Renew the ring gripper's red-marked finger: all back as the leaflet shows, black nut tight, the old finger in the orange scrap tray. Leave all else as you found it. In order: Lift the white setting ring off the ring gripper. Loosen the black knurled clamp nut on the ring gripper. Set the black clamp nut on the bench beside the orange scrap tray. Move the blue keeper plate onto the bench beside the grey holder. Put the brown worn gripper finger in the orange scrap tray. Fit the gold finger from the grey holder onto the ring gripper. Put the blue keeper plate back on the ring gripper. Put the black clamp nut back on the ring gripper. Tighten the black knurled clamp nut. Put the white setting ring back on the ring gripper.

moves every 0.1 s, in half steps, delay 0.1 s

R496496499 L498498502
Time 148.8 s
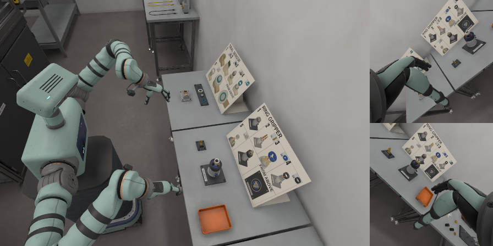C551 R484674307500600500598500522080t513490603i518589604m503590605e413649248 L471655405500600500403500478081t513510603i518411604m503410605e417627466

R494492501 L496492501
R494484501e490474503 L494482501e490478497
R494472499500500498500e479442507 L494472501500500498500e482460496
R490462499e466410513 L492462501e480452495
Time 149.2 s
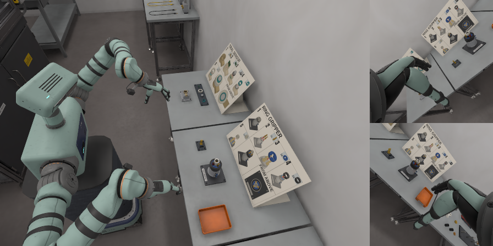C551 R484670307500600500598500522080t513490603i518589604m503590605e411643249 L471651405500600501403500478081t513510603i518411604m503410605e415622466

R490456499e461394521 L492456501e481448493
R492448499e466394526 L495448503e483448492
R496444499e472404526 L498446502e483448490
R500454500e483422520 L500456502e487456492
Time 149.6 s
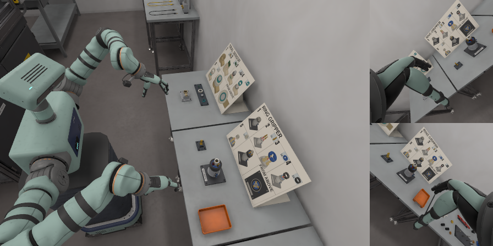C551 R483660307500600500598500522080t513490603i518589604m503590605e403620254 L470641405500600501403500478081t513510603i518411604m503410605e410610464

R500462502e490436515 L500462502e491460495
R498460502e490438515 L500460502e491458495
R496460499e490440513 L498460502e491460495
R496458501e492442513 L496460501e493460495
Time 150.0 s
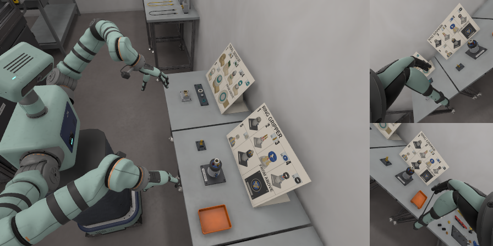C551 R483651307500600501598500522080t513490603i518589604m503590605e401606257 L471632405500600501402500478081t513510603i518411604m503410605e408600462

R495456503e494444513 L496458501e493460495
R498458502e496446512 L497460504e493460495
R498458500e496448512 L499460504e495460495
R498460502e497450510 L500460502e495460495
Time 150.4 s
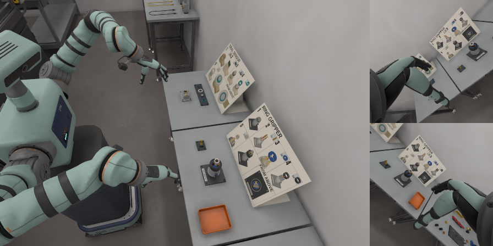C551 R483642307500600501598500522080t513490603i518589604m503590605e399594259 L471623405500600501403500478081t513510603i518411604m503410605e406591461

R498460502e499450510 L498462502e495460495
R498458502e499450510 L498460502e494460497
R498460502e499452508 L498460502e496462497
R497460504e501452508 L498460502e496462497
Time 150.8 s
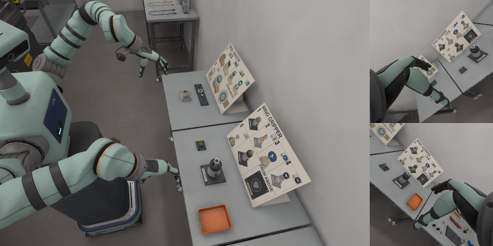C551 R483634307500600501598500522080t513490603i518589604m503590605e399583261 L471615405500600501403500478081t513510603i518411604m503410605e405582460

R497460504e501452508 L498462502e496460497
R498458502e501452506 L498460502e496458497
R498458502e501452506 L497458504e496458497
R498462502e501454506 L497464504e498460498
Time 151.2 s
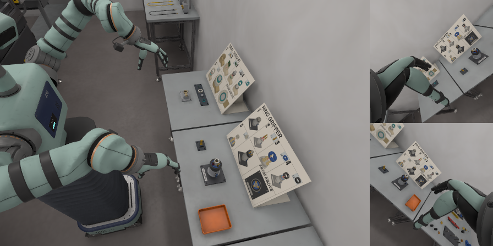C551 R484625307500600501598500522080t513490603i518589604m503590605e398572263 L471606405500600501402500478081t513510603i518411604m503410605e404572460

R498474502e503460505 L498474502e500466500
R498484502e503474505 L498484502e500478500
Re502492502 Le500492500
hold
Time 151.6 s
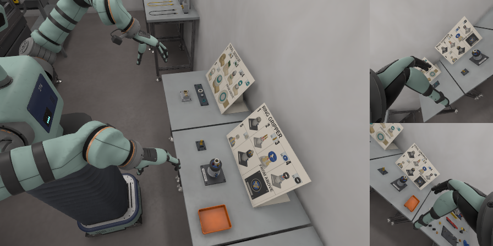C551 R484622307500600501598500522080t513490603i518589604m503590605e399566263 L471603405500600501403500478081t513510603i518411604m503410605e404567460

R496494501500500500500
R496492501
hold
B501501501
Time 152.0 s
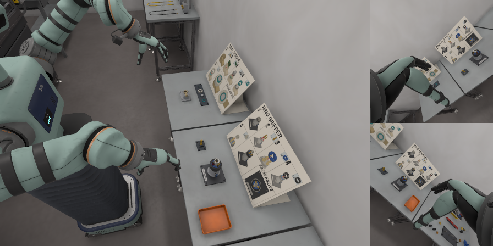C551 R484622307500600501598500522080t513490603i518589604m503590605e399567263 L471603405500600501403500478081t513510603i518411604m503410605e403567460

B508504503
B518508507
L507500511498500502500 B529513512
B539518516
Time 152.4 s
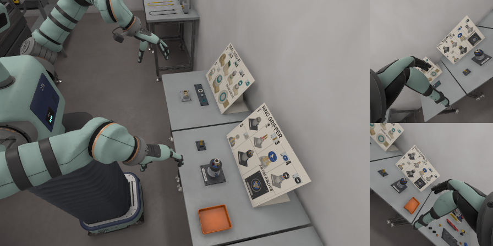C551 R489621313501600501597499524080t513490603i518589604m503590605e408567269 L475602411501600501403501476081t513510603i518411604m503410605e408568466

B547522519
B553525522
B556526523
B556527523
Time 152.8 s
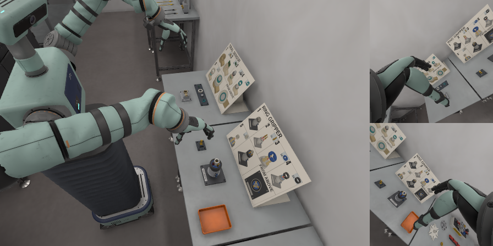C551 R515622340500600500595500530080t513490603i518589604m503590605e434567289 L494603437500600500405500469081t513510603i518411604m503410605e421568485

B554526523
B550524521
B544520518
B535516515
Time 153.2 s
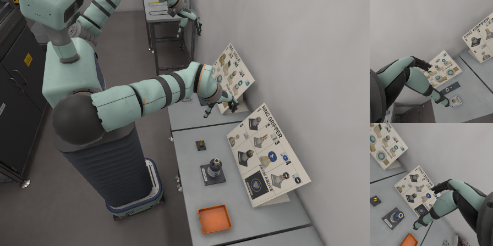C551 R536622366500600500593500536080t513490603i518589604m503590605e457567308 L509603461500600500407500463081t513510603i518411604m503410605e432567504

B525512511
B514507506
hold
hold
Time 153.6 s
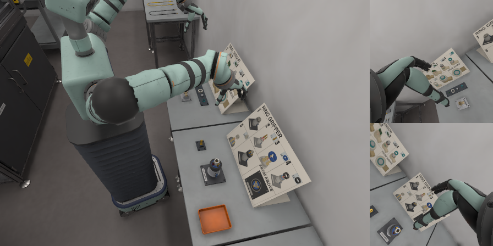C551 R542622375500600500592500538080t513490603i518589604m503590605e465567315 L513603470500600499408500461081t513510603i518411604m503410605e435567511

R491496491500500500500
hold
hold
hold
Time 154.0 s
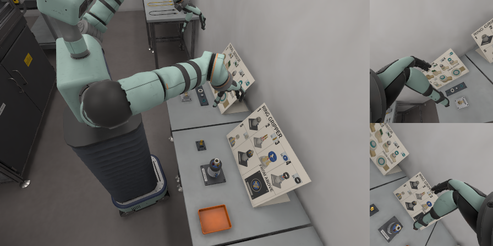C551 R541622373500600500592500538080t513490603i518589604m503590605e465567316 L512603467500600500408500461081t513510603i518411604m503410605e436567510

L501498508500500500500
hold
L491494495
hold
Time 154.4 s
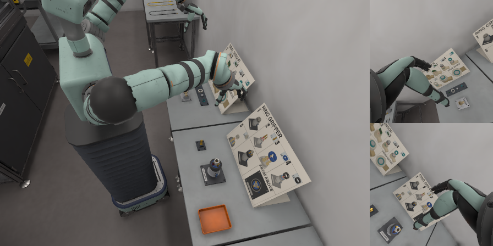C551 R542622374499600500592500538080t513490603i518589604m503590605e465567316 L513603468500600500408500461081t513510603i518411604m503410605e436567510

R494498497 L494496499
R501504490
R505512477498502500500e505522478
R504524456498506502500e504540460
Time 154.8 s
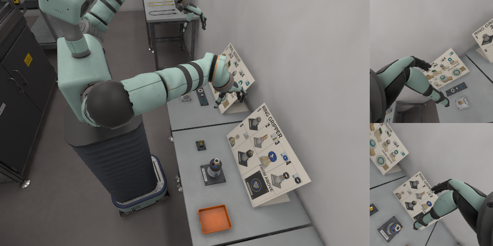C551 R542623371500600500593500538080t513490603i518589604m503590605e466569314 L512603468500600500408500461081t513510603i518411604m503410605e436567510

R505540438500508502500e504560444
R504556428498508502500e505580436
R501572423498508502500e505598436
R499588431498508502500e504614442
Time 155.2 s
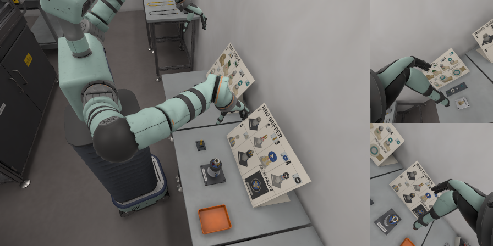C551 R543636356498600499595502532080t513490603i518589604m503590605e466587300 L512603468500600500408500461081t513510603i518411604m503410605e436567510

R498598445498510502500e503628452
R495606465496510499500e503640466
R492608485498508500500e503644480
R489602505498508500500e502646500
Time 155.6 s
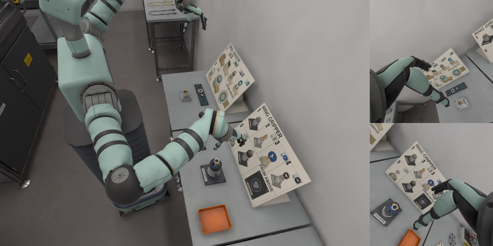C551 R543660347497600499597503526080t513490603i518589604m503590605e467618292 L512603468500600500408500461081t513510603i518411604m503410605e436567510

R489592519498508498500e500638514
R490574529501506496500e498618526
R489562533501506496500e496602530
R489544535501504496500e498580530
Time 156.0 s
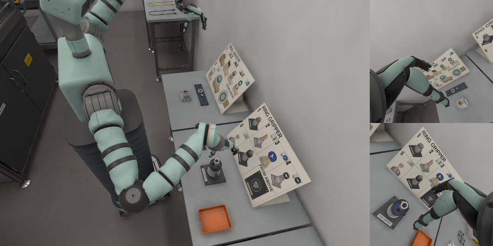C551 R542679352498600499598502520080t513490603i518589604m503590605e467645296 L512603468500600500408500461081t513510603i518411604m503410605e436567510

R492528529503504496500e498556526
R494514517e498534516
hold
R498498502
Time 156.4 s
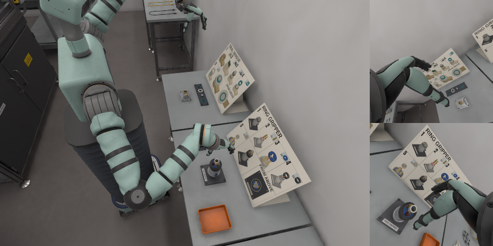C551 R541683356500600500598500518080t513490603i518589604m503590605e466653300 L512603468500600500408500461081t513510603i518411604m503410605e436567510

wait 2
R496496501
hold
R498502502t500505501i500495501m500495500
R498516502t500510501i500490501m500489500
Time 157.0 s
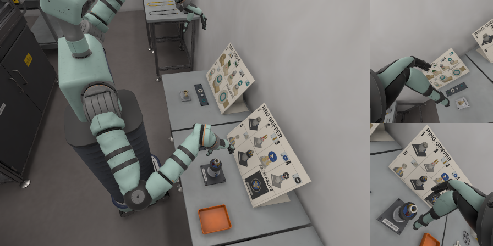C551 R541684356500600500598500519080t513490604i518588605m503589605e466653300 L512603468500600500408500461081t513510603i518411604m503410605e436567510

R498528502t500511501i500488501m500488500
R498532502t500513500i500488500m500488500
R496532501t500512500i500489500m500488500
R496532501498498500500t500512500i500489500m500488500
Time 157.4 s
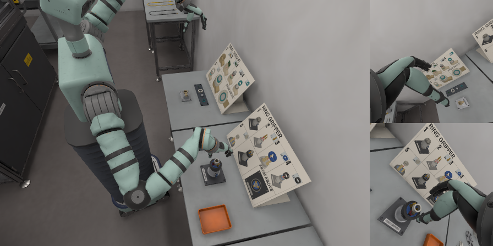C551 R541691356500600500598500519056t513505605i518573606m504574605e464658302 L512603468500600500408500461081t513510603i518411604m503410605e436567510

R498530502t500502500i500499500m500498500
R498528502t500507500i500497500m500499500
R498522502t500503500i500496500m500496500
R498518500t500504500i500496500m500495500
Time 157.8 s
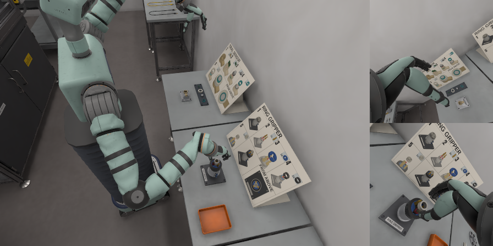C551 R541698356500600500598500520043t513512605i518568606m504569605e463661303 L512603468500600500408500461081t513510603i518411604m503410605e436567510

R496514499t500503500i500496500m500495500
R496510501t500506499i500496499m500499499
R498506502t500501500i500498500m500499500
R498502502m500499500
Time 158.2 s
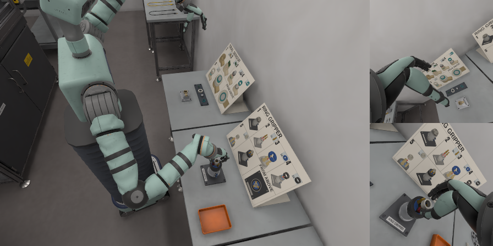C551 R541701356500600500598500519034t513517604i518563605m504565605e462662304 L512603468500600500408500461081t513510603i518411604m503410605e436567510

Ri500501500
Rt500499500
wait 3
R496494501
R496492501
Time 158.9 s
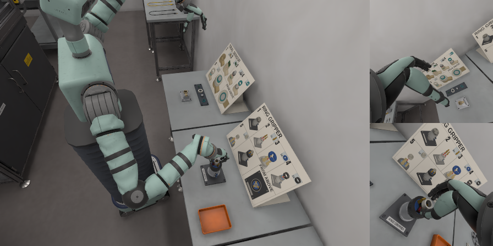C551 R541701356500600500598500519036t513515604i518564605m504564605e462662304 L512603468500600500408500461081t513510603i518411604m503410605e436567510

R496494501
hold
hold
Rt500504500i500497500m500496500
Rt500505500i500495500m500495500
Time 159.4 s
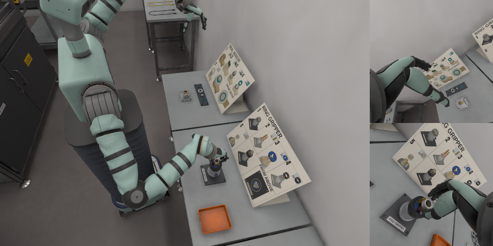C551 R541701356500600500598500519033t513516604i518562605m504562605e462662304 L512603468500600500408500461081t513510603i518411604m503410605e436567510

Rm500495500
Rt500504500i500496500m500495500
Rt500504500i500496500m500495500
Rt500504500i500496500m500495500
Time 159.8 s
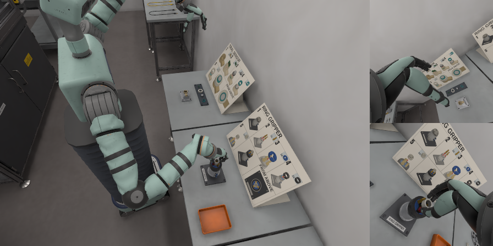C551 R541701356500600500598500519024t513520605i518558605m504557605e462662304 L512603468500600500408500461081t513510603i518411604m503410605e436567510

Rt500504500i500496500m500495500
Rt500504500i500496500m500499500
Rt500499500i500496500
Rt500502499i500499500m500498499
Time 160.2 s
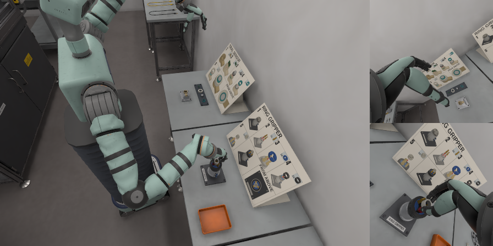C551 R541701356500600500598500519019t513522605i518554606m504555606e462662304 L512603468500600500408500461081t513510603i518411604m503410605e436567510

Rt500504499i500499499m500497499
Rt500506499i500498499
hold
Rm500497499
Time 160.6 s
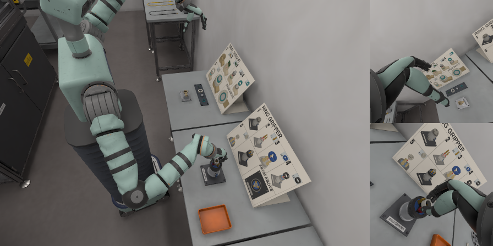C551 R541701356500600500598500519018t513523605i518554605m503554605e462662304 L512603468500600500408500461081t513510603i518411604m503410605e436567510

Rt500504499
R496492501
R494476501500502500500
R488466500500506500500
R468476496500512500500
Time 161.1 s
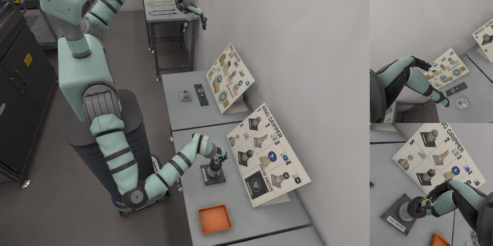C551 R540698356500600500598500518018t513523604i518554605m503554605e462661303 L512603468500600500408500461081t513510603i518411604m503410605e436567510

R449496491500518500500
R437520489500524500500e448526499
R433542489500530500500e438540510
R439556491500534500500
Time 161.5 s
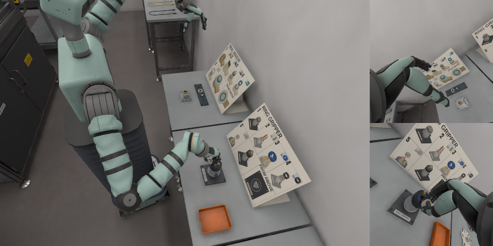C551 R529700354500600500600500502018t513523604i518554605m503554605e451665302 L512603468500600500408500461081t513510603i518411604m503410605e436567510

R447564493498534500500
R456570494498532500500
R466576495500532500500
R476576497500530500500
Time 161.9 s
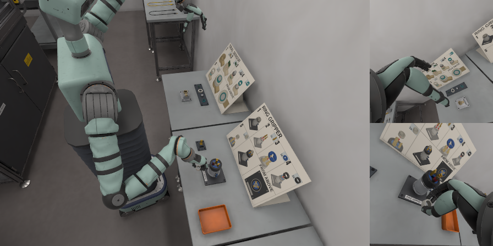C551 R518716352500600500597500477018t513523604i518554605m503554605e439676309 L512603468500600500408500461081t513510603i518411604m503410605e436567510

R482572498498526500500e479530533
R490558501498518500500
R494540501500510500500
R496526501
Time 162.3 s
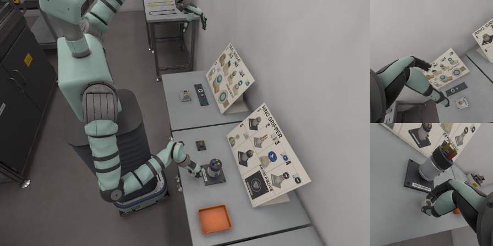C551 R516731352500600500592500460018t513523604i518554605m503554605e436681315 L512603468500600500408500461081t513510603i518411604m503410605e436567510

R498516500
hold
hold
hold
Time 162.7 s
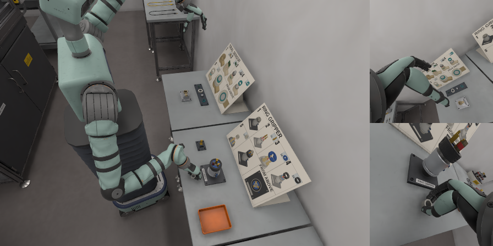C551 R516734352500600500591500460018t513523604i518554605m503554605e436681315 L512603468500600500408500461081t513510603i518411604m503410605e436567510

Rt500502500i500499500m500499500
Rt500499500i500501500m500501500
hold
Rt500498500i500502500m500502500
Rt500498500i500503500m500503500
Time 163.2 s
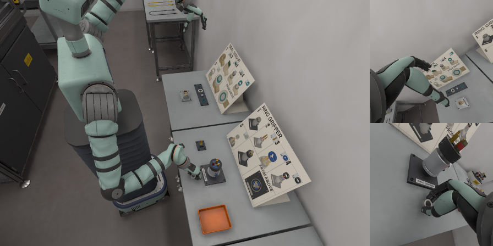C551 R516734352500600500592500460021t513522605i518555605m503555606e436681315 L512603468500600500408500461081t513510603i518411604m503410605e436567510

Rt500496500i500504500m500504500
Rt500495500i500506500m500507500
hold
hold
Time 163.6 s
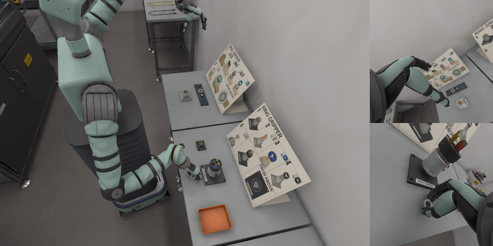C551 R516734352500600500592500460031t513517605i518561605m503562606e436681315 L512603468500600500408500461081t513510603i518411604m503410605e436567510

hold
Ri500501500
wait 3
R498478502t500499500i500501500
R498458502500502500500t500494500i500506500m500506500
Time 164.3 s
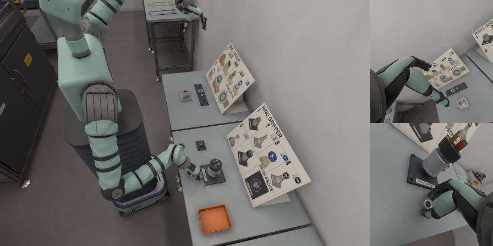C551 R516734352500600500592500460034t513516605i518563605m503563606e436681315 L512603468500600500408500461081t513510603i518411604m503410605e436567510

R500448502500510500500t500488500i500512500m500512500
R502446502500518500500t500484500i500516500m500516500e503516523
R508444503500526500500
R516444504498532500500
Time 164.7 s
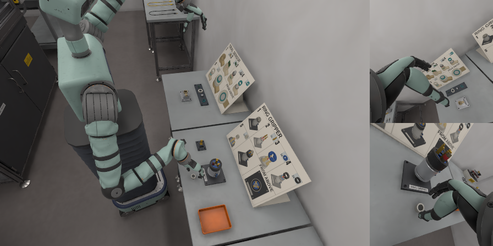C551 R517723352500600500587500451059t513504605i518576606m503576606e436684320 L512603468500600500408500461081t513510603i518411604m503410605e436567510

R522450505498536500500
R525454508498538500500
R527458508498536500500
R529462506498536500500e546516579
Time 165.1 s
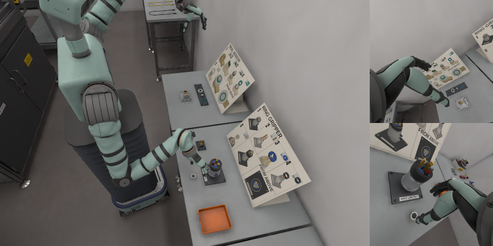C551 R522713353500600500570500429068t513499605i518580605m503580606e443692339 L512603468500600500408500461081t513510603i518411604m503410605e436567510

R531466506498536500500
R535468507498536500500
R539470507500536498500
R541476510498536498500
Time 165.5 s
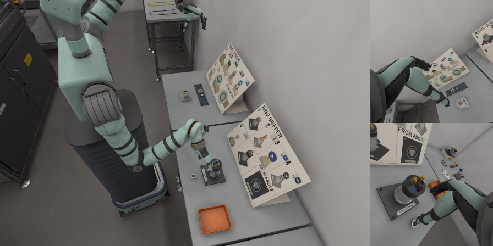C551 R530706354500600500549500413068t513499605i518580605m503580606e455692356 L512603468500600500408500461081t513510603i518411604m503410605e436567510

R545486510498536500500
R545498510498534500500
R533516507498526500500
R518530504500520498500e520492503
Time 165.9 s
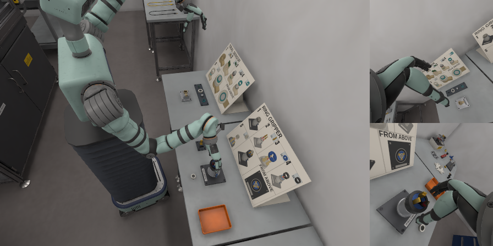C551 R540705356499600500524500403068t513499605i518580605m503580606e466687366 L512603468500600500408500461081t513510603i518411604m503410605e436567510

R504530501
R498522500
R498510500
R498500500500500500500
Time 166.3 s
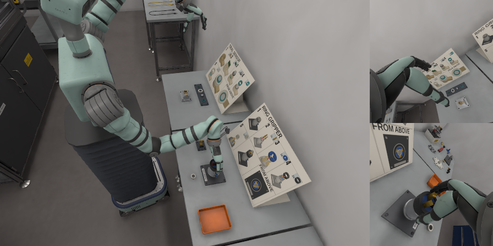C551 R541711356500600500518500402068t513499605i518580605m503580606e466688365 L512603468500600500408500461081t513510603i518411604m503410605e436567510

hold
R498498502
hold
hold
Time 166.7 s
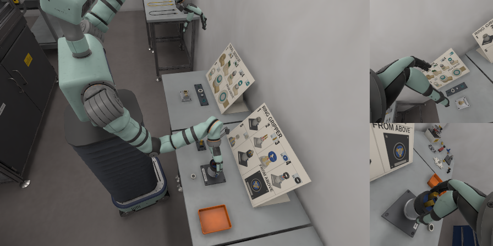C551 R541711356500600500517500402068t513499605i518580605m503580606e466688365 L512603468500600500408500461081t513510603i518411604m503410605e436567510

hold
R498498498t500504500i500495500m500496500
R501500496
Rt500504500i500495500m500496500
R498498500t500504500i500495500m500495500
